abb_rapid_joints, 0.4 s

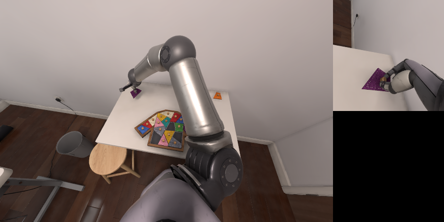R joints 126 20 13 83 98 19 -111, 630 -222 89, 1 0 -100, 98 -20 1, 4, tips 13 27 104, 13 49 106, 6 37 56, -8 35 50. Torso joints 721. Base. Head -40 55. Camera 106 -48 602, 43 -36 -82, -64 -77 0
MoveAbsJ [125.7,20.4,12.6,83.3,98.4,19.0,-111.0], vmax, fine, tool0;
g_MoveTo 3.6;
Set_thumb [12.6,26.9,104.4];
Set_index [13.2,49.1,105.8];
Set_middle [5.7,37.1,56.2];
Set_ring [-8.3,34.6,50.0];
Set_torso [721.0];
Set_base [0.0,0.0,0.0];
Set_head [-40.1,55.4];

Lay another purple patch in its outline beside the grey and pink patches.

MoveAbsJ [134.5,22.9,6.4,98.5,86.7,6.2,-112.9], vmax, fine, tool0;
g_MoveTo 0.0;
Set_thumb [12.7,33.9,102.7];
Set_index [14.1,42.3,103.8];
Set_middle [5.7,37.0,56.0];
Set_ring [-8.2,35.1,49.7];
Set_base [0.0,0.2,0.0];
Set_head [-39.9,55.4];
